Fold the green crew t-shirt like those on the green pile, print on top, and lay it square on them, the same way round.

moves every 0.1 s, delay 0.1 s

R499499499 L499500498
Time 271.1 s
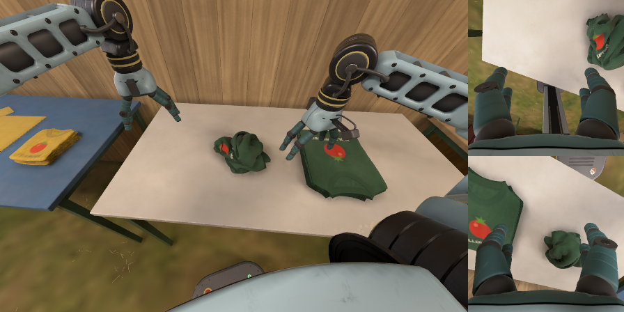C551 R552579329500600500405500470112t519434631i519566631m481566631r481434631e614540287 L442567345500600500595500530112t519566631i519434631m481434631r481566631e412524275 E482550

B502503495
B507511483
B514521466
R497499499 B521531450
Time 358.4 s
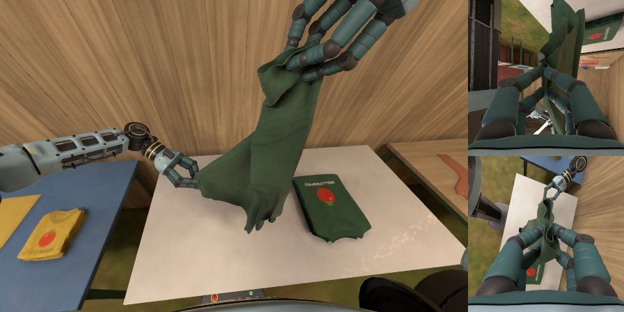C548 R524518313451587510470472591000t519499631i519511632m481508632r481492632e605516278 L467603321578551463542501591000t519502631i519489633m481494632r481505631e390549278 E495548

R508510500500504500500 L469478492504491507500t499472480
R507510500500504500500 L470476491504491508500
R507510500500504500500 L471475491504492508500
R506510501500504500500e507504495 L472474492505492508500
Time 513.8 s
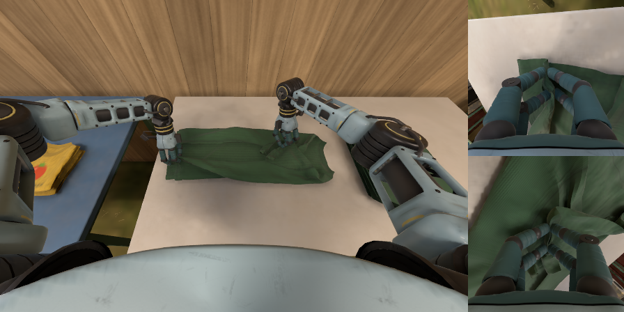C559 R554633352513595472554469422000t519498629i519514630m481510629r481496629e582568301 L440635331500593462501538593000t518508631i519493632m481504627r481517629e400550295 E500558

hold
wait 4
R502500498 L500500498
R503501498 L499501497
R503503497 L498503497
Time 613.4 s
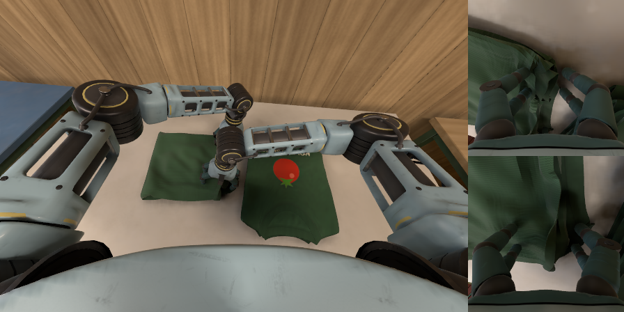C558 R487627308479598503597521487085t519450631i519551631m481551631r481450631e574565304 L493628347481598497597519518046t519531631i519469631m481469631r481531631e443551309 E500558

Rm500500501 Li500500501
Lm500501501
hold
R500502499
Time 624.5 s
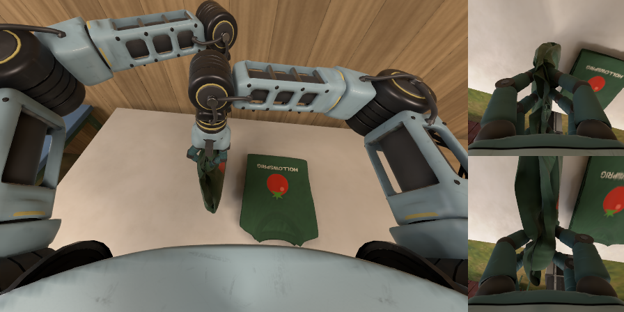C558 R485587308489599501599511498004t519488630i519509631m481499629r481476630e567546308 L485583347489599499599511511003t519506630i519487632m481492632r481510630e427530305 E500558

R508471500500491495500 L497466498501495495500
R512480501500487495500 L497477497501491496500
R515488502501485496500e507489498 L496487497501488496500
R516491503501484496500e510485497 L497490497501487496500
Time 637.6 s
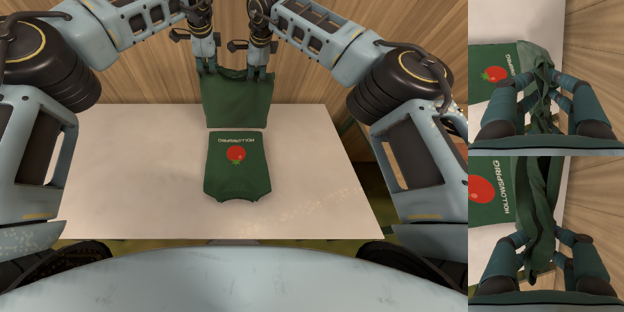C559 R518579388500593536497464593002t520489630i519508631m481499629r481477629e563538307 L479573389500593536506464593003t518506630i519487631m481492631r481510630e435529305 E500558

hold
R500507495 L500507494
R500515492 L500514491
R500521488501500500500 L500520488501500500500
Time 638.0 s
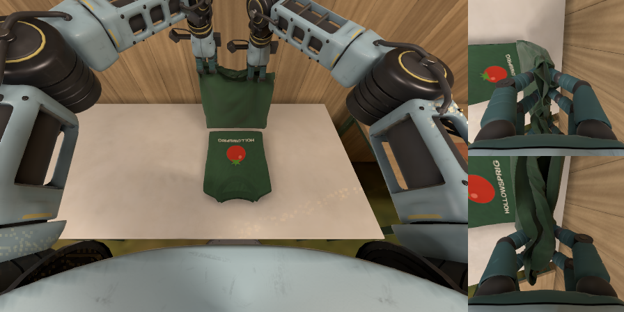C559 R518579388500593536497464593002t520489630i519508631m481499629r481477629e564538307 L479573388500593536506464593003t518506630i519487631m481492631r481510630e435529305 E500558

R500522486 L500521486
R500520484502500500500 L500521484502500500500
R500520482 L500520482
R501519481502500500500 L500518481502500500500e485501497
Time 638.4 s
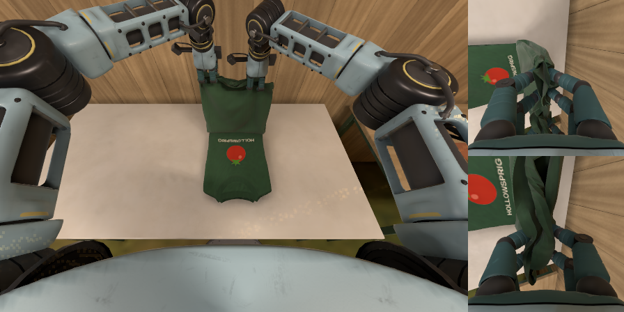C559 R518586384500593537497463593002t520489630i519508631m481499629r481477629e569541307 L479580385500593537506463593003t518506630i519487631m481492631r481510630e429530305 E500558

R501517480 L500517480502500500500e487499497
R501516480502499500500 L500516479502500500500
R501516479502499500500 L500516478502500500500
R501516479502500500500 L501516478502500500500
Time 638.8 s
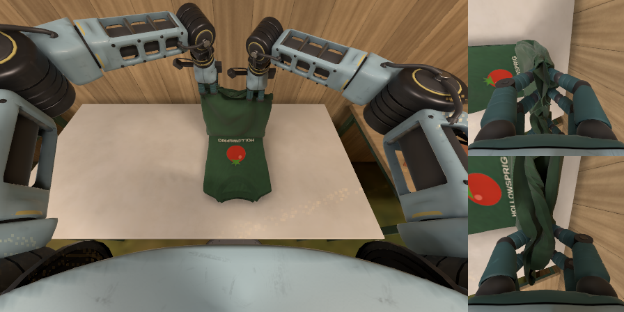C559 R518593379500592539497461592002t520489630i519508631m481499629r481477629e575544306 L479587379500592539506461592003t518506630i519487631m481492631r481510630e424530304 E500558

R501515479502500500500 L501516478503500500500
R501515479502500500500 L501516479
R501515480503500499500 L501516479503501500500
R501515480503500499500 L501516479
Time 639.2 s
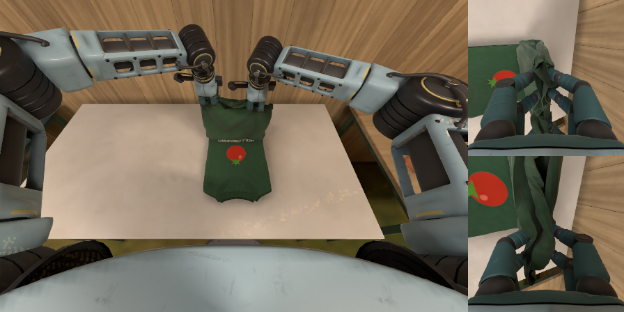C558 R518598372500591542497458591002t520489630i519508631m481499629r481477629e581546304 L479592372500591542507458590003t518506630i519487631m481492631r481510630e419530303 E500558

R501515480 L501516478503501500500
R501515480502499500500 L500516478
R501515480502499500500 L501516479503500500500
R502515481502499500500 L502516479
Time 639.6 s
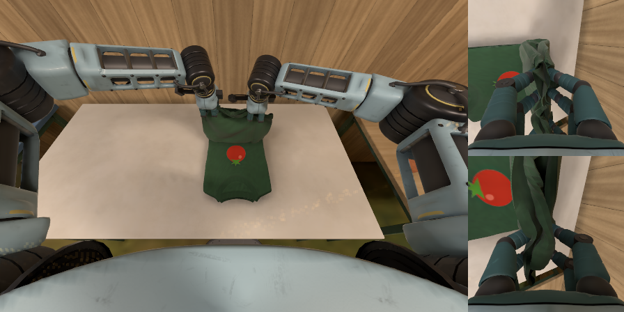C558 R519604365500590545497455589002t520489630i519508631m481499629r481477629e585548303 L480598364500589545508455589003t518506630i519487631m481492631r481510630e415531301 E500558

R502514481502500500500 L502516479502500500500
R502515481502500500500 L501516479502500500500
R502515481503499499500 L501517479502500501500
R501515481503499499500 L501517479502501501500
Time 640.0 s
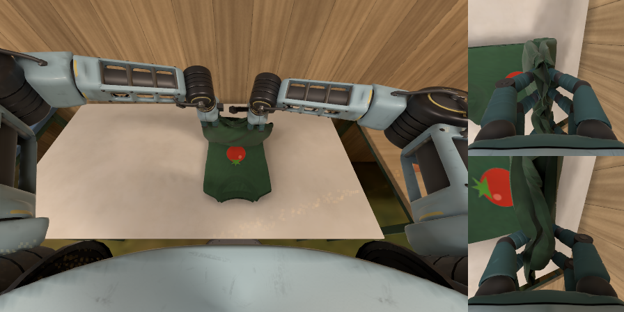C558 R519608360500589546497454589002t520489630i519508631m481499629r481478629e588550302 L480603359500588547508453588003t518506630i519487631m481492631r481510630e414532301 E500558

R501515480 L501517479503501500500
R501515480502500500500 L502516479
R501514481502499500500 L501517479503500500500e500504501
R502515481503499500500 L501516479
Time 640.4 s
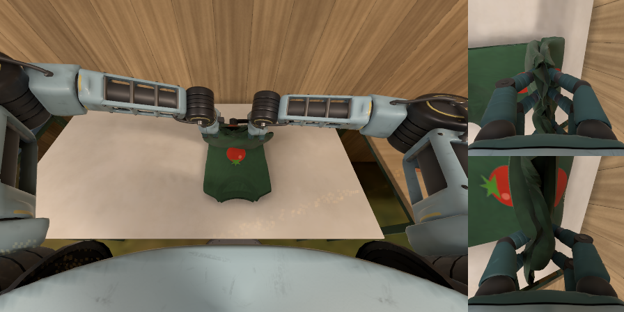C558 R519614354500587549496451587002t520489630i519508631m481499629r481478629e590552300 L481609352501587550509451586003t518506630i519487631m481492631r481510630e413534301 E500558

R502515481503499499500 L502517479503500500500
R502515481 L502517479
R501515481503500499500 L502517480503500500500
R501515481 L501517480
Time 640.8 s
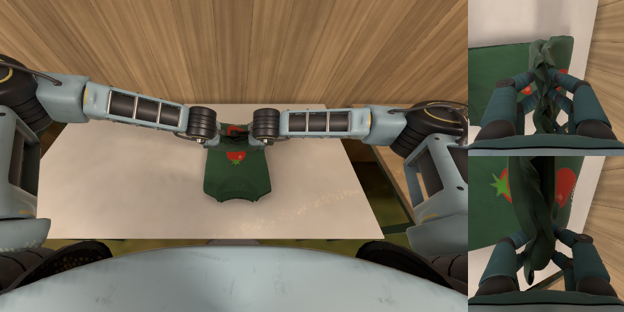C558 R520619347500586552495448585002t520489630i519508631m481499629r481478629e592555299 L481616345500585552509448585003t518506630i519487631m481492631r481510631e413537302 E500558

R501515481503499500500 L501517480503501501500
R501515481503499500500 L502516480
R502515482 L502516479503501500500
R502515482502499499500 L502517479503500500500e507510504
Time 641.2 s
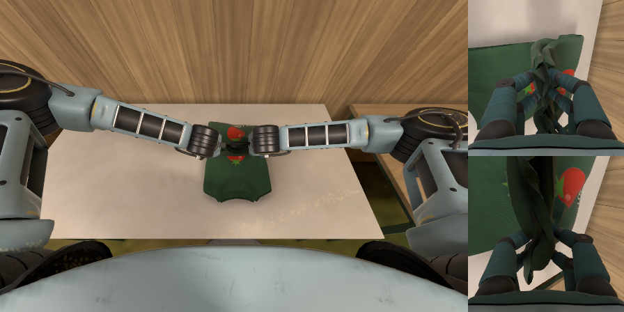C558 R520624342500584554495446584002t520489630i519508631m481499629r481478629e593558298 L482621339500584554510446583003t518506630i519487631m481492631r481510631e414539303 E500558

R501515482502499499500 L501517479503500500500
R501515481503499499500 L501517480503500500500
R501515481503500500500 L501517480
R501515481503500500500 L501517480503500500500
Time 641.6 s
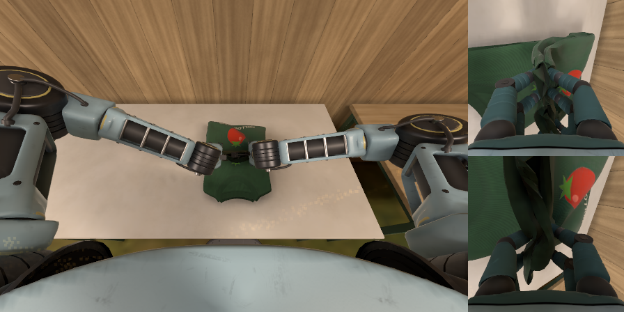C558 R521629337500583556494444582002t520489630i519508631m481499629r481478629e593561298 L482627333500582557510443582003t518506630i519487631m481492631r481510631e416543304 E500558

R501514482 L501516480
R501509487502499499500 L502511485502500500500
hold
hold
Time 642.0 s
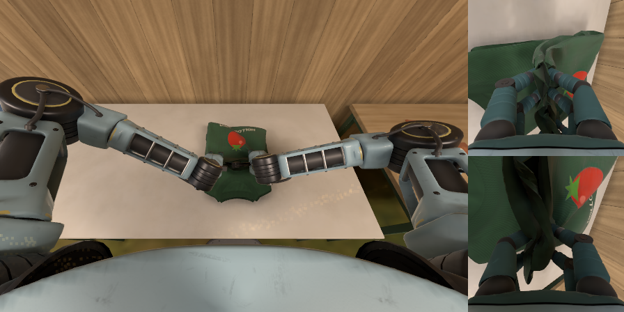C558 R521634331500581559494442581002t520489630i519508631m481499629r481478629e593564297 L482632327500581559511441580003t518506630i519487631m481492631r481510631e418548305 E500558

R500500499500500500500
hold
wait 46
R500501495501500500500 L499503495501500500500
R500504492 L499505491
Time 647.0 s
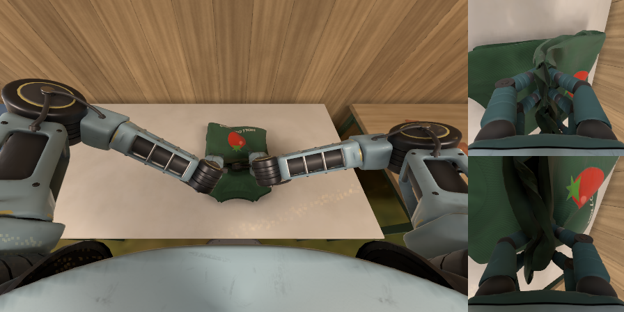C558 R521634331500581559494441581002t520489630i519508631m481499629r481478629e593564297 L483632326500581559511441580003t518506630i519487631m481492631r481510631e419548305 E500558

R499506489502500500500 L500507487502501500500
R499506488 L500507486
R499506488 L500508485502501501500e506507502
R500506488501500500500 L500508486e508507502
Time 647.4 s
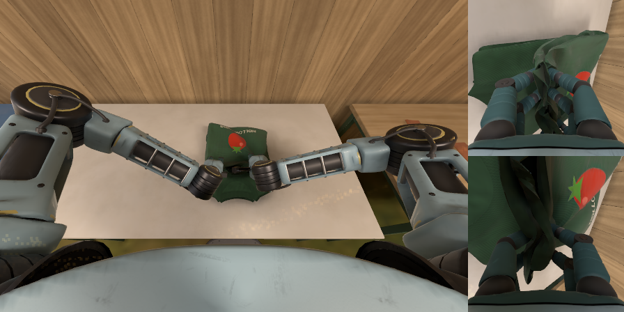C558 R521636328500580560494440580002t520489630i519508631m481499629r481478629e593566297 L483634323501580560511440579003t518506630i519487631m481492631r481510631e419550305 E500558

R500506488 L500508486e508506502
R500507488502500500500 L500508486501501500500
R499506488 L500508486
R499506488 L500508486502501500500
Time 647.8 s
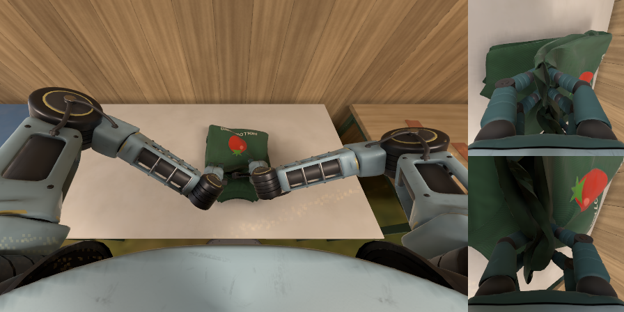C558 R521638325500579561494439579002t520489630i519508631m481499629r481478629e592568296 L482638319500579561512439578003t518506630i519487631m481492631r481510631e422553306 E500558

R499506488 L500508486
R499507488501500500500e495503502 L500508486502501501500
R499507488e492497506 L500508486
R500507489502500500500e489492509 L500507486
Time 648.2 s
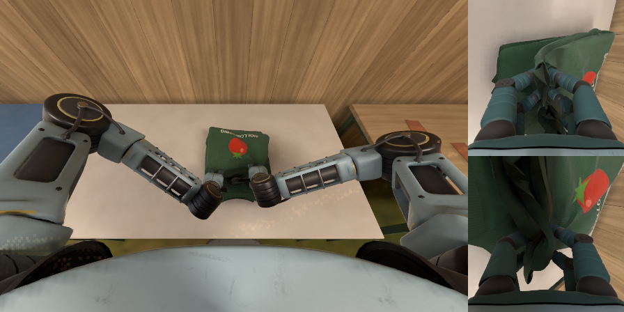C558 R521641321500579562494438578002t520489630i519508631m481499629r481478629e591570296 L483640315501578562513438577003t518506630i519487631m481492631r481510631e424556306 E500558

Re491493507 L500505490
hold
hold
R500500498
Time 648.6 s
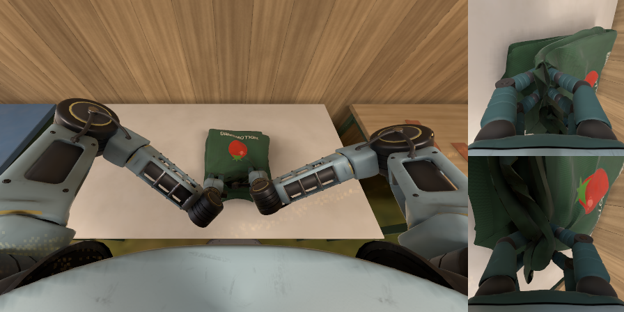C558 R521642319500577563494437577002t520489630i519508631m481500629r481478629e589568298 L483642311501578563514438577003t518506630i519487631m481492631r481510631e425559306 E500558

hold
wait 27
R501500500499499499500 L501499499500499500500
R501499502498497499500 L502499499499498500500
R502498504497497500500 L503498499498497500500
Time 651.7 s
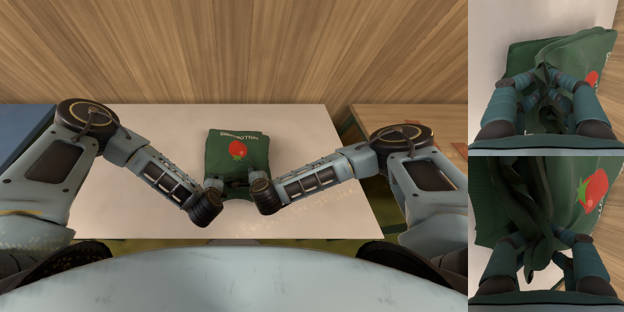C558 R521642318500577563494437577002t520489630i519508631m481500629r481478629e588568298 L483643311500578563514438577003t518506630i519487631m481492631r481510631e425559306 E500558

R502498504497496500500 L503498499498496500500
R502498504497496500500 L503498499498496500500
R502498504498496500500 L503498499498496500500
R502498505498497500500 L503498500498496500500
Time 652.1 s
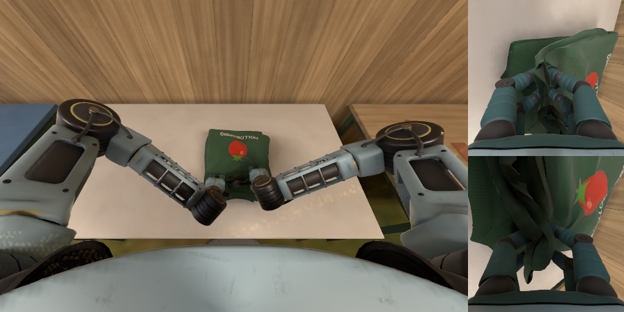C558 R521642320498579561490439579002t520489630i519508631m481499629r481478629e590565298 L483642311498579561511440579003t518506630i519487631m481492631r481510631e426559306 E500558

R502498505498497500500 L502498500498496500500
R502498505498496499500 L503498500498497500500
R502498504498496499500 L503498499498497500500
R501499503
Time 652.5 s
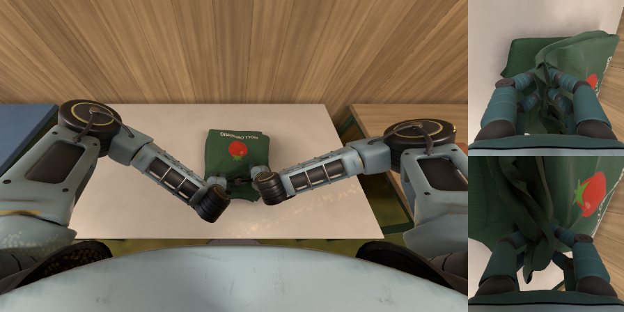C558 R522641322495581559488441580002t520489630i519508631m481499629r481478629e592563298 L484642312495581558508442581003t518506630i519487631m481492631r481510631e427560306 E500558

R501499501499499500500
hold
hold
hold
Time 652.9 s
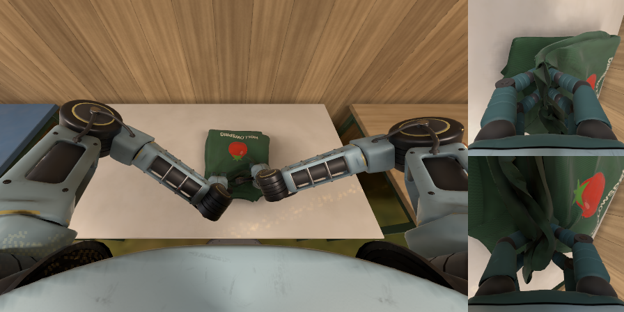C558 R522641322494582557486443581002t520489630i519508631m481499629r481478629e593562297 L485641311494582557507443582003t518506630i519487631m481492631r481510631e427560307 E500558

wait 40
R500493507499500499500 L499491507500500498500
R500486515499502498500 L499481515499500497500
R499480521498503498500 L499473522498500496500e481476498
R499478522498503498500 L498472523498500496500e480474497
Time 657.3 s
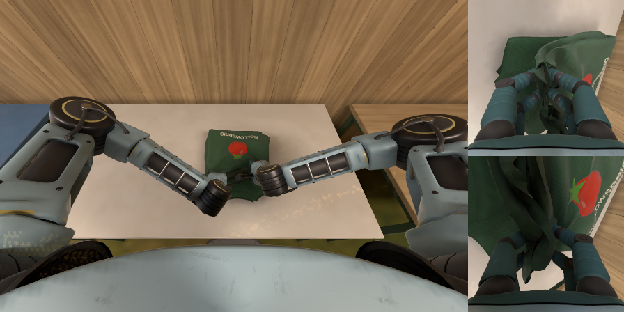C558 R522638325496583556486444581002t520489630i519508631m481499629r481478629e593560298 L485638314496582557506444582003t518506630i519487631m481492631r481510631e425558306 E500558

R499477522498503498500 L499471524499500496500e481473497
R500477522 L499471523499500496500
R500477521498502499500 L499471523498500497500
R500477521 L499472523498500498500
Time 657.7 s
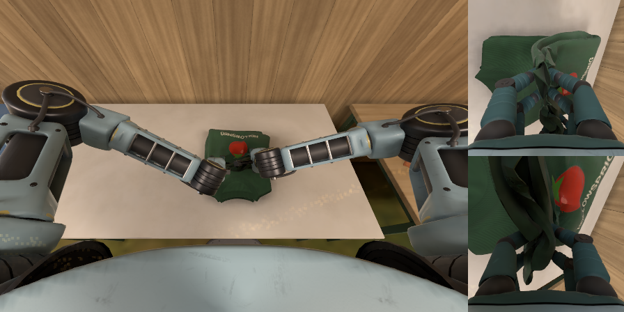C558 R522631333499584554488446583002t520489630i519508631m481499629r481478629e593555299 L485628322500584555503446584003t518506630i519487631m481492631r481510631e419549305 E500558

R500477521498501500500 L499472524498500499500
R499477520498500500500 L500472524498499499500
R500477521497500500500 L500472524498499500500
R499477520 L500472524498499500500
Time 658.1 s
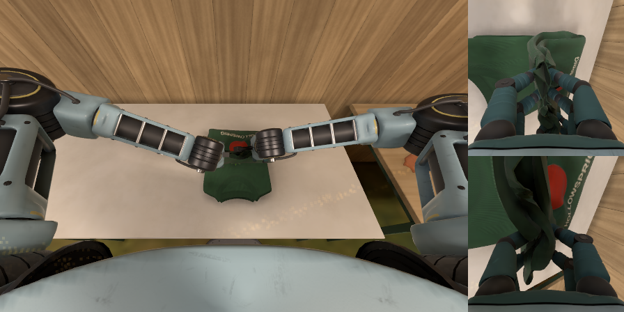C558 R522623340500585552489448585002t520489630i519508631m481499629r481478629e593550299 L484619331501586552503448585003t518506630i519487631m481492631r481510631e414542303 E500558

R500478521498500500500 L500472524498500500500e498485497
R500477520498500500500 L500472524498500499500e498485497
R500477520497501500500 L499472524498499499500
R499477520 L499472524498499499500
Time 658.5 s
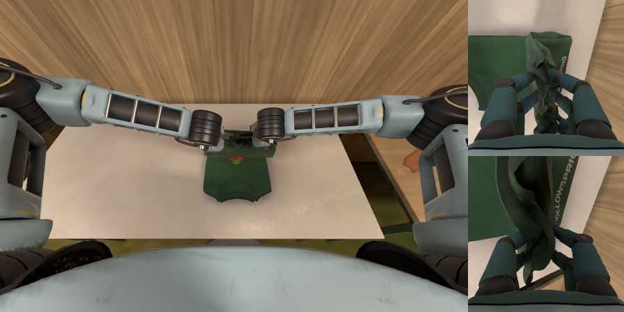C558 R522616347500587549489451586002t520489630i519508631m481499629r481478629e593547299 L485610339501587549503451587003t518506630i519487631m481492631r481510631e413538302 E500558

R499478521497501500500 L499472524498499499500
R499477522497500500500 L500473525497499500500
R500477523497500500500 L500474526497499500500
R500477523498500500500 L500474526497499500500
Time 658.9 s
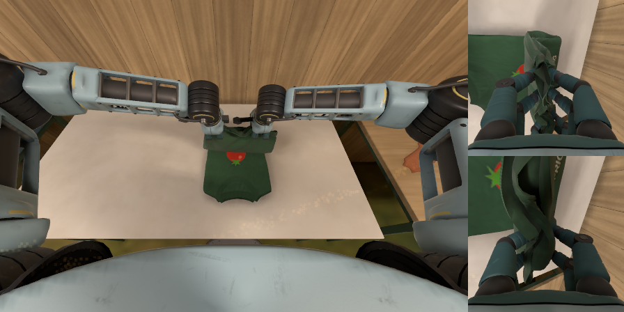C558 R522609355500589546490454588002t520489630i519508631m481499629r481478629e591544300 L485601347500589546501454589003t518506630i519487631m481492631r481510631e413534301 E500558

R500478523498500500500 L500475526
R499478523497500501500 L500474526498499499500
R500478523 L499474526498499499500
R500478524497501500500 L499474527497499499500
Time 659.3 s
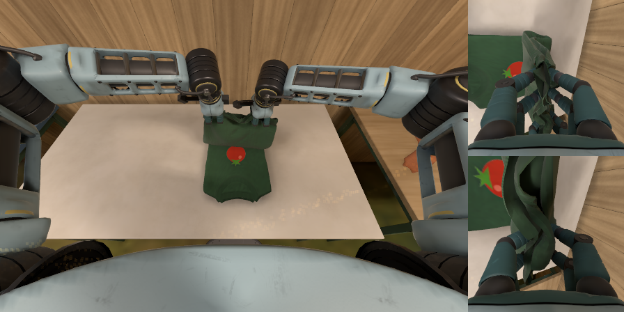C558 R522602363500590543490457590002t520489630i519508631m481499629r481477629e588541301 L485593357500590543501457590003t518506630i519487631m481492631r481510630e415532302 E500558

R500477523497501500500 L499475526
R500477524 L500475526498500500500
R499479524498500500500 L500477527498499500500
R500481525498500500500 L500478529498499499500
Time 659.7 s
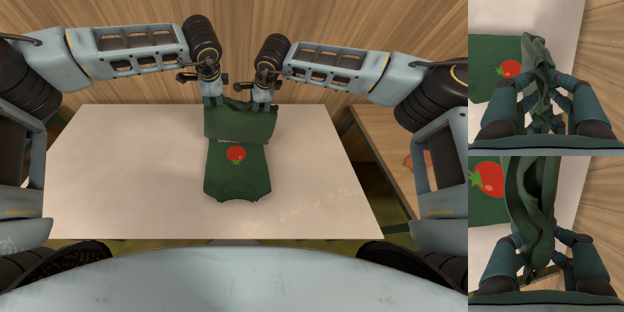C558 R522595371500592540492461592002t520489630i519508631m481499629r481477629e584539303 L484585366500592540500460592003t518506630i519487631m481492631r481510630e419531303 E500558

R500483526498500500500 L500480530498499499500
R500483526 L500481531499499499500
R500484526499500500500 L500481531499499500500
R500484525499500500500 L500482529499498500500
